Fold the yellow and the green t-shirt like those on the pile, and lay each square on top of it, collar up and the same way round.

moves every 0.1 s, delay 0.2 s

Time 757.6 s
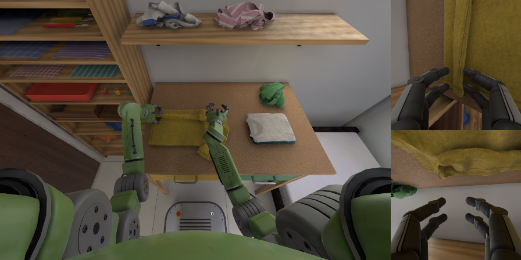C557 R529652384518534592402500520039t518472647i518527647m482527646r482473647e546644256 L443668386520582553500554416027t519522647i518479646m482479647r482522647e444634280 E500557

R501485490488500502500 L500501482491500500500
R501485486485500503500 L500498479
R503489483485499503500m500501500r500499500 L500492480499501499500t500502500i500498500m500498500r500502500
R505493480486498502500 L500482485500501498500
R507498477487497502500t500499500i500501500m500501500r500499500 L500477488501502497500t500503500i500497500m500497500r500503500
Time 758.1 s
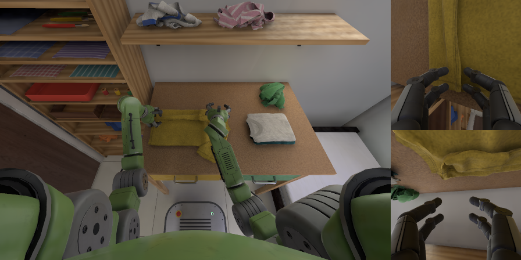C557 R530647379516551584402500519052t518466647i518534647m482534646r482467647e545640258 L443669377520589541500541409028t519522647i518478646m482478647r482522647e444633278 E500557

R508499476488496502500r500499500 L500477487501502496500
R508500475488496502500i500501500m500501500r500499500 L500478486501502496500t500503500i500496500m500496500r500503500
R507499475488496501500i500501500r500499500 L500480485501502497500i500497500m500497500
R506500474488497501500t500499500i500501500m500501500r500499500 L500484484500502497500t500503500i500497500m500497500r500503500
R505500473489498502500r500499500 L499487483500502496500i500498500
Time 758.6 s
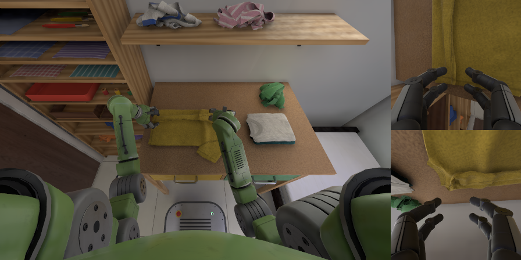C557 R533646367509569572401500513053t518465647i518534647m482534646r482466647e546637255 L443658370526587542500543410036t519526647i518474647m482474647r482526647e443631274 E500557

R505502472490499502500i500501500m500501500r500499500 L499489482500502495500t500502500i500498500m500498500r500503500
R506503472491500501500 L500490480500502496500i500498500m500498500
R505505471491500500500t500499500i500501500m500501500r500499500 L500491478500502496500t500502500i500498500m500497500r500502500
R504506470492500501500 L500491477500502496500i500498500
R503507469492500501500i500501500m500501500r500499500 L499493476499502496500t500502500i500498500m500498500r500502500
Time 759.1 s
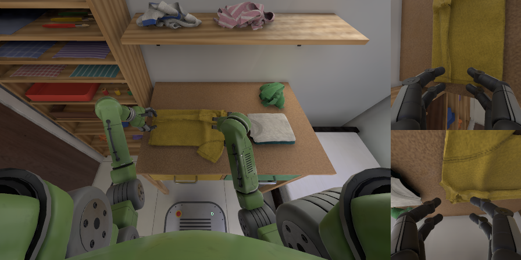C557 R535647353506580559400500510055t518464647i518535647m482535646r482465646e548635250 L443651361533585541500544410042t519529647i518471647m482471647r482529647e443630267 E500557

R503508468492500501500 L499494475499502496500t500502500i500498500
R503510468492500501500t500499500i500501500m500501500r500499500 L499495473500502495500t500502500i500497500m500498500r500503500
R503511467492500500500 L499496472500502495500i500498500r500502500
R502508474493501500500 L500498477500502497500t500501500
R500504487
